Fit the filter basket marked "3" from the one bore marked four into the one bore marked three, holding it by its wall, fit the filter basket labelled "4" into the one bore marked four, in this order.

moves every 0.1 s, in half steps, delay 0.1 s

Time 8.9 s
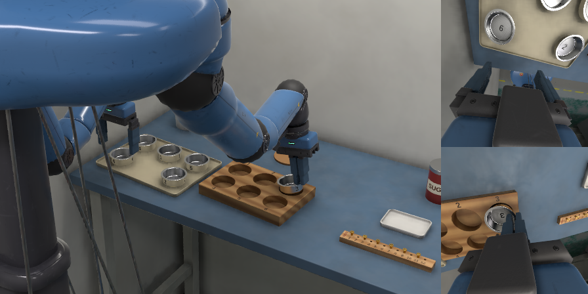C529 R549744642515598491583482447008e510676574 L432735672500600500585500447094e405699601

R498508501504500505500
R502506499507500508500
R502508499507500510500
R501508497505500511500
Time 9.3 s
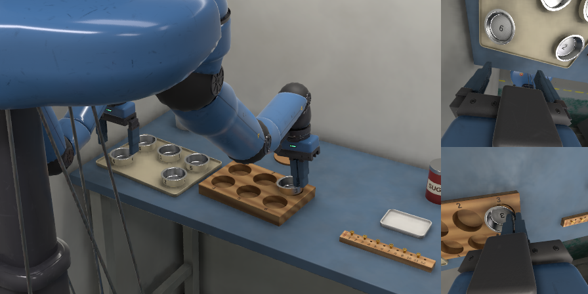C529 R549745642511599494584488447008e511676573 L432735672500600500585500447094e405699601

R501510497505500511500
R501510497505500509500
R502510499505500509500
R502508499506500506500
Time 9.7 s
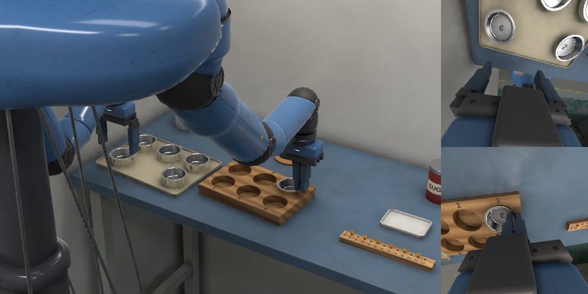C529 R550748642503600498584496447008e513677572 L432735672500600500585500447094e405699601

R501508497504500505500
R501510497
R500510500
R500508500
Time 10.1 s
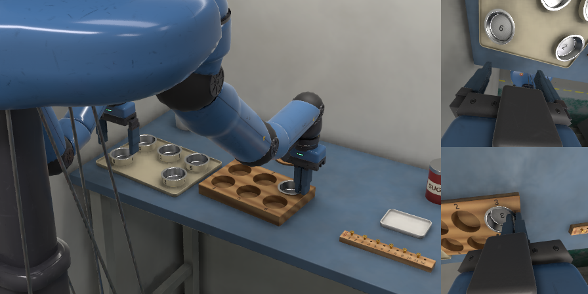C529 R550750641500600500584500447008e515676571 L432735672500600500585500447094e405699601

hold
hold
R500500500500500500510
hold
hold
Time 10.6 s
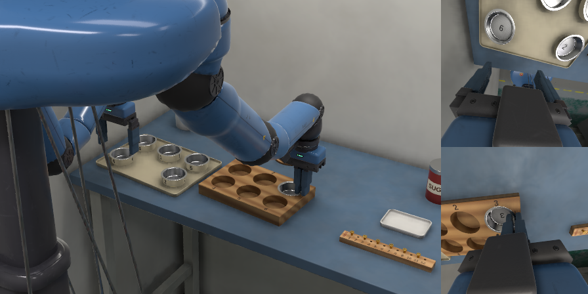C529 R550751641500600500585500447010e515676572 L432735672500600500585500447094e405699601

hold
hold
hold
R499492498 L502500512500496500491
R499482498500500500505 L504504526500492500469
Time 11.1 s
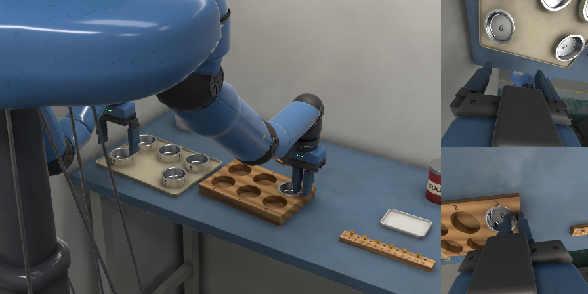C529 R550750641500600500585500447018e515677571 L432735673500600500585500448094e405699602

R500468500 L504506541500486500500
R502454499500500500538 L505508551500480500460
R504442499 L506510559500474500460
R507436496500500500540 L507512563500470500460
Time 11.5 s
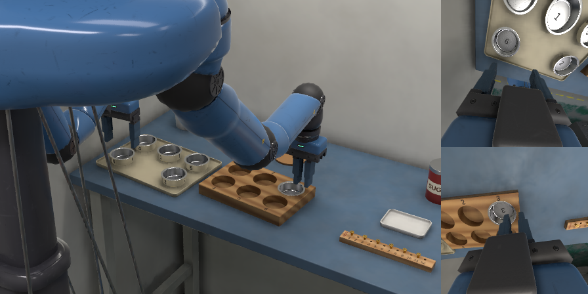C529 R550740641500600500585500447033e514678570 L433737684500600499592500461058e408694611

R512440492500500500540 L507512563502468499463
R515450489500500500540 L507514563502466499475
R514466491498500501532 L507516563500466500500
R512480492 L509520562500466500500
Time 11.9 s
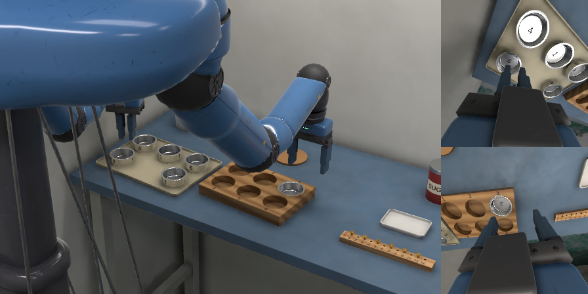C529 R553730639500600501585500447084e515678569 L435740697500600499598500482019e410689620

L507522555502468499500
L505522544502472499500
L504520534502476499500
R500498500 L503516522502482499500
